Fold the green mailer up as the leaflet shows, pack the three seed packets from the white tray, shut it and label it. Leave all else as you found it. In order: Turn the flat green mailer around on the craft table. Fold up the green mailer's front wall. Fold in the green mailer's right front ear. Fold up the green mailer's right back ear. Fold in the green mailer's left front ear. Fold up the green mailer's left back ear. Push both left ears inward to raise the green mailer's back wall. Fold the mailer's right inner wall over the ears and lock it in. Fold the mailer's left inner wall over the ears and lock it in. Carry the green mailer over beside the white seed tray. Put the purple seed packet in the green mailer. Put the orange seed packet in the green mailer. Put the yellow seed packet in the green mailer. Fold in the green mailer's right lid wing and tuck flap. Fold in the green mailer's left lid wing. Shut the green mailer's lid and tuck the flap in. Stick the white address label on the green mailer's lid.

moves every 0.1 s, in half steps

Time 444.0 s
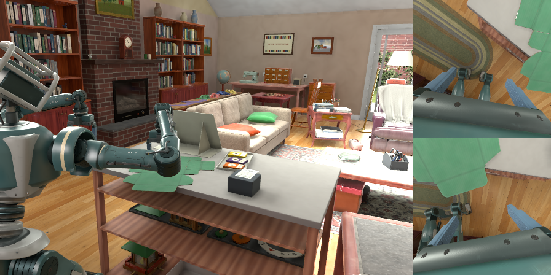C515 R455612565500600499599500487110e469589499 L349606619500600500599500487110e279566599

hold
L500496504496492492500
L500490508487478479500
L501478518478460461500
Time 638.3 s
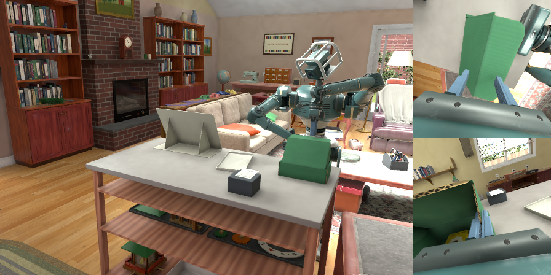C515 R611624649448503415415506552002e576589715 L640599638494599488547514587058e716532652

R500500500498500500516 L504526494500502500500
R496500502498494500500 L502518498500502500500
R494500504500486500520e475498523
R493500510500484500500
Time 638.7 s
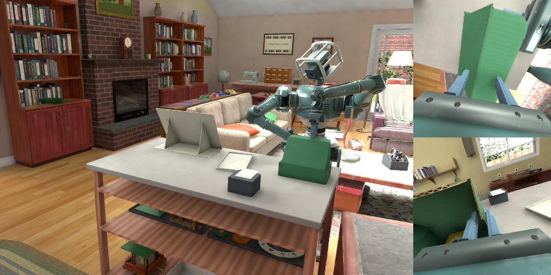C515 R611624649452502413413506548023e573588717 L640603638493599488547514587058e717534651

R497500520500484500500e468504536
R510500534e476524535
R521500549e488544533
R529500562e496558534
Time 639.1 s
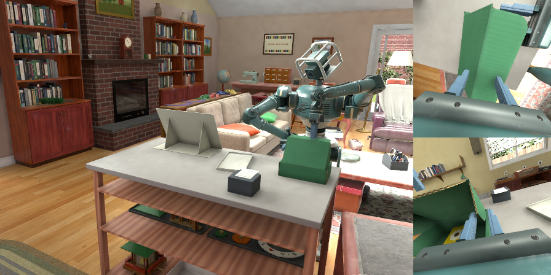C515 R612624654458502409409507542026e569593724 L640603638493599488548514587058e717534651

R528498569500498502514e496556540
R505492552506492504500e475524551
R478486529514486507500e451484565
R459482518521478511500
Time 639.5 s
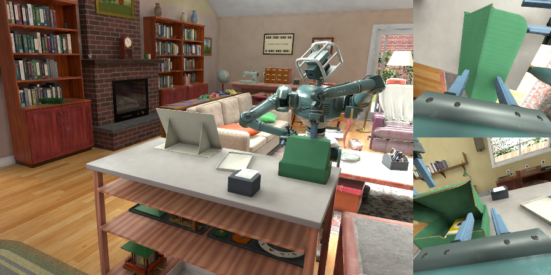C515 R614622667463506407407502537040e564598735 L640603637493599488547514587058e717534651

R457480516521476511500
R473486512512484507500e464474572
Re489524553
R500502500502500500500e504550542
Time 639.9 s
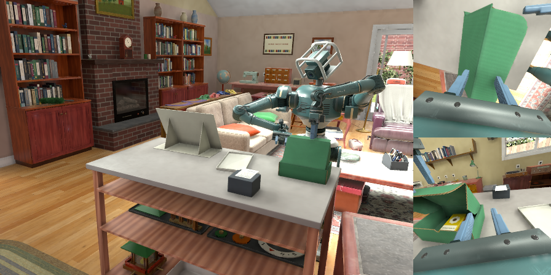C515 R608619669474514405404494526040e555593750 L640603638493599488548514587057e717534651

Re508550540
Re510548540
Re512546537
Re516546537
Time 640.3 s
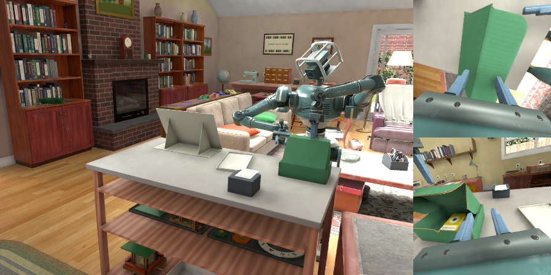C515 R608619669473514405404494526040e558603758 L640603637493599488548514587057e717534651

Re518546537
Re520546537
R502502500e524546535
Re528544535
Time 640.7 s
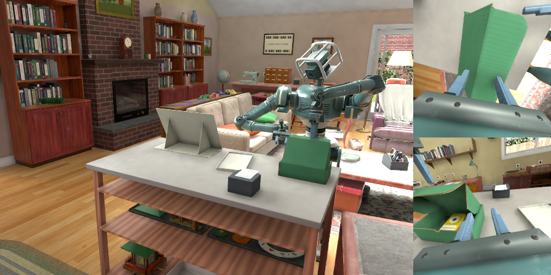C515 R608619669473514405404494526040e562613766 L640603637493599488548514587058e717534651

Re530544534
Re532544536
Re538544534
Re542544534
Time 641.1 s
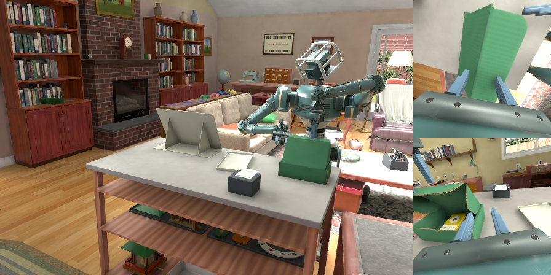C515 R608619669473514405404494526040e569622773 L640603637493599488548514587058e717534651

R502502500e546544534
Re550544533
Re554542531
R486496497508492504500e511508519 L502504502
